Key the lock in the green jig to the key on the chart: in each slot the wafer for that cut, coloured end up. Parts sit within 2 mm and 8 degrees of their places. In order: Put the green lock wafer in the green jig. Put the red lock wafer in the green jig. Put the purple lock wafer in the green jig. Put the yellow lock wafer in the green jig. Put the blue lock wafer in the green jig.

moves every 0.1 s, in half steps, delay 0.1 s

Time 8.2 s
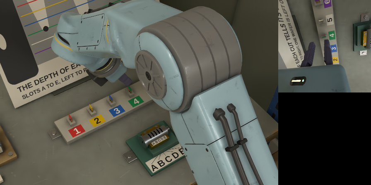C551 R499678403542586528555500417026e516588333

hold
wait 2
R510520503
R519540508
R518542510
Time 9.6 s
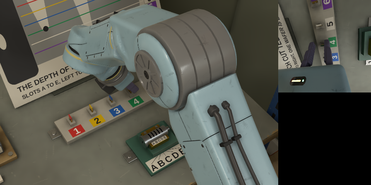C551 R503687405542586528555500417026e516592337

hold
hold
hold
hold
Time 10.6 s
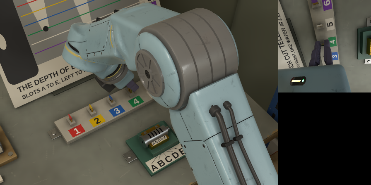C551 R503683405542586528555500417011e518589334

R517452443
R527472412
R531486397
R531496397
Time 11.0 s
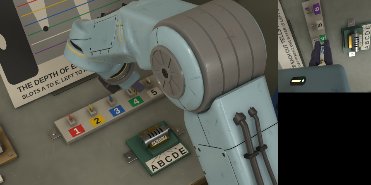C551 R508675391542586528555501417011e522576322

R529504406
R525510424
R516514455
R505516483e503500503
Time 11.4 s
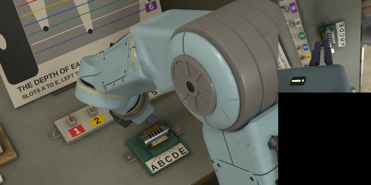C551 R513676372542586528555500417011e524570314

R501510498
hold
R500500500
hold
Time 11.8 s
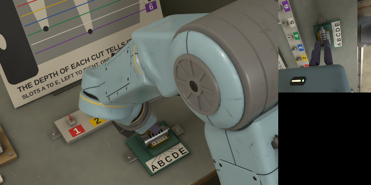C551 R514677371542586528555500417011e525571315

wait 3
R500506500
R501510502
R501510502
R500506500
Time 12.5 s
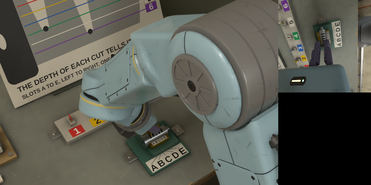C551 R514679372542586528555500416011e524572316

R500508500
R500508500
R500506500
hold
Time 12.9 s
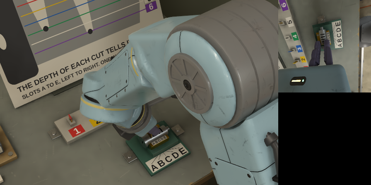C551 R514680372542586528555500416011e524572317

hold
hold
R500506500
R500514500
R500516500
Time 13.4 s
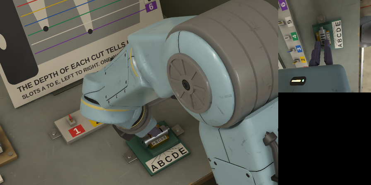C551 R514681372542586528555500417011e523573317

R500512500
hold
R500502500500500500515
R501500498
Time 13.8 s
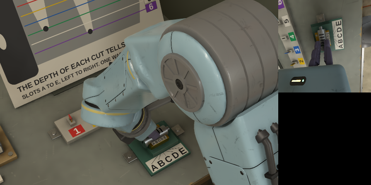C551 R514683372542586528555500417011e522574318

hold
hold
hold
R500484500
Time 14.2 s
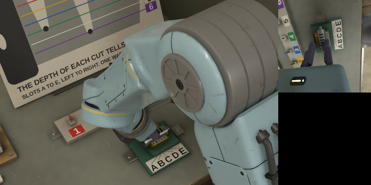C551 R514683371542586528555500417026e522574318

R494470500
R462470507
R426478517
R401492522
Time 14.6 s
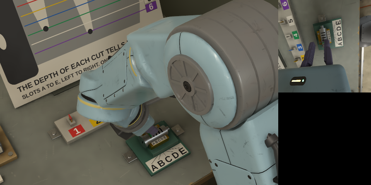C551 R508678373542586528555500417026e521573317

R393500522499500502500
R391504523
R392504524
R397508523500500500500
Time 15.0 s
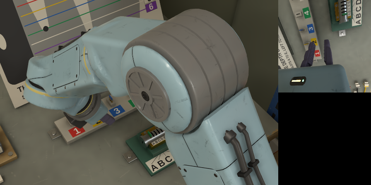C551 R485678378541587527555500416026e509583321

R410510521
R443510516
R474512511
R494508506
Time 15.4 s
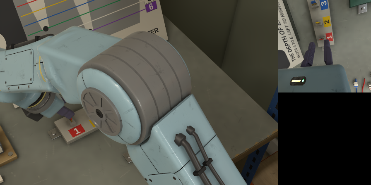C551 R469680381542587527555500416026e501591324

hold
R500500500
R500500500
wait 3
R507516504
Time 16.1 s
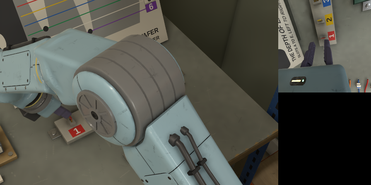C551 R469681382542587528555500416026e501592324

R514530508
R516532509
R513522506
R506512506
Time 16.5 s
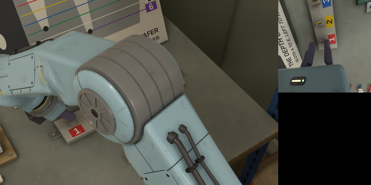C551 R471686383542587527555500416026e501594326

R503506505
R499502502
hold
R500500500500500500474
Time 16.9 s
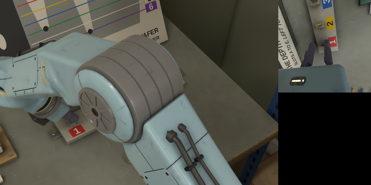C551 R472687384542587527555500416026e500594327

hold
hold
hold
hold
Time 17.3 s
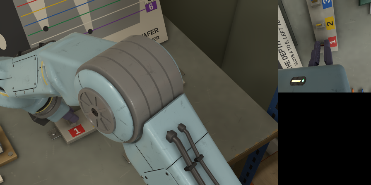C551 R472687384542587527555500416011e501594327

hold
hold
hold
R500490500
R500478500
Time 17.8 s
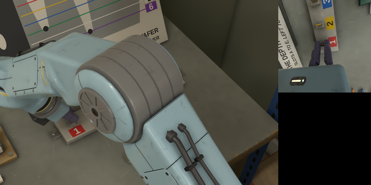C551 R472687384542587527555500416011e501594327

R507456498
R518442495
R552450487
R584470478
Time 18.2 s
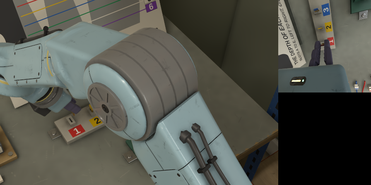C551 R477676383541587528555500416011e506586323

R602484473
R602494473
R605498471
R602500473
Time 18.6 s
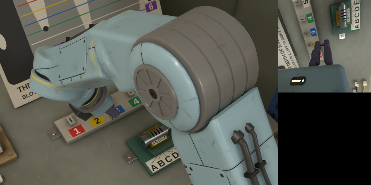C551 R500674377541587528555500416011e519575317

R589504475
R570510482
R541514489
R516514496
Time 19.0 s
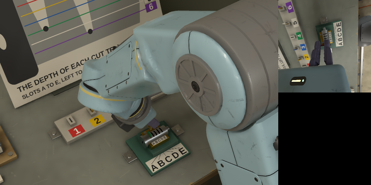C551 R515676373541587527555500416011e526570315

hold
R500502500
hold
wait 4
R498506499
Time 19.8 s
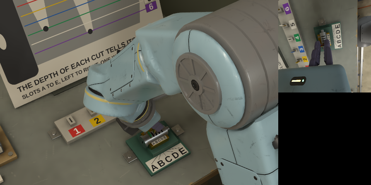C551 R515677372542587527555500416011e525571315

R498510499
R500510500
R500508500
R500508500
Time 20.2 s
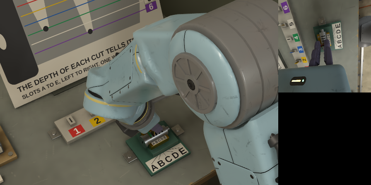C551 R515679372541587527555500416011e524572316

R500510500
hold
hold
hold
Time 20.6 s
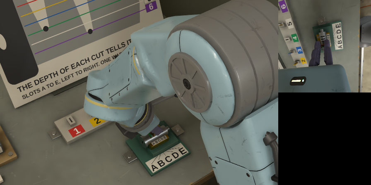C551 R515680372542587527555500416011e524572317

R500506500
R500514500
R500516500
R500512500
hold
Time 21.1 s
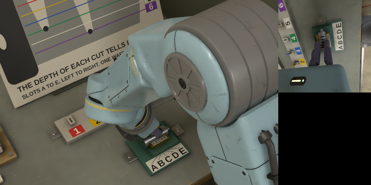C551 R515683372542587527555500416011e523574318

R500502500500500500515
R501500498
hold
R501498498
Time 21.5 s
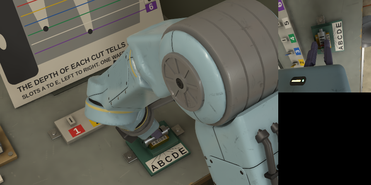C551 R515683372542587527555500416026e523574318

hold
hold
hold
R500486500
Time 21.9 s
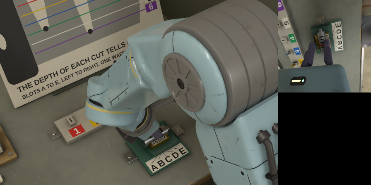C551 R515683372542587527555500416026e523573318

R502472507
R505470537
R508478569
R509490593501500498500
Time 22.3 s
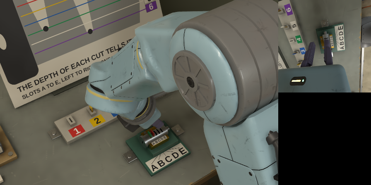C551 R516678380542587527555500416026e525573319

R512498604
R513506608501500498500
R512506606
R512506598502500499500
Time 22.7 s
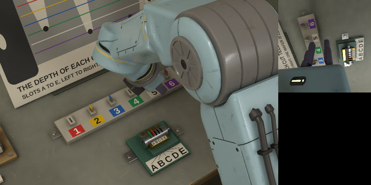C551 R518678403543586527555500416026e526582332

R512508585
R511512560
R507512531
R503508509
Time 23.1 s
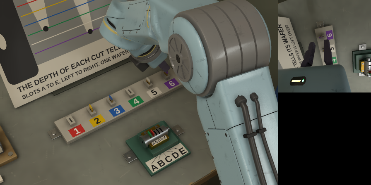C551 R521681416543586528554500416026e526590340

hold
R500500500
hold
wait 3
R506514506
